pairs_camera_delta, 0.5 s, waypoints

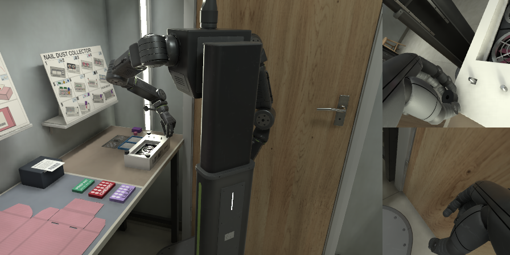R 199 361 1499, -15 98 14, -8 -15 99, 22, tips 12 15 104, 13 64 105, 5 37 62, -9 34 55, -18 33 49. L -126 36 1462, -1 93 36, -62 -29 72, 14, tips 13 -27 104, 20 -53 106, 5 -55 106, -8 -36 47, -18 -35 43. Base. Camera 1400, 2 -93 -36

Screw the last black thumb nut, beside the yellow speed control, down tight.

R: position x=+0 y=+0 z=+0 thumb thumb_x=+0 thumb_y=+0 thumb_z=+0 index index_x=+0 index_y=+0 index_z=+0 middle middle_x=+0 middle_y=-1 middle_z=+0 ring ring_x=+0 ring_y=+0 ring_z=+0 little little_x=+0 little_y=+0 little_z=-1 | L: position x=+0 y=+0 z=-1 rotation rx=+1.0 ry=-51.3 rz=-19.3 grip=+9 thumb thumb_x=+0 thumb_y=+4 thumb_z=+0 index index_x=-1 index_y=-5 index_z=+0 middle middle_x=+0 middle_y=-4 middle_z=+0 ring ring_x=+0 ring_y=+1 ring_z=+0 little little_x=+0 little_y=+0 little_z=+0 | base forward=+0 left=+0 turn_left=+0.0
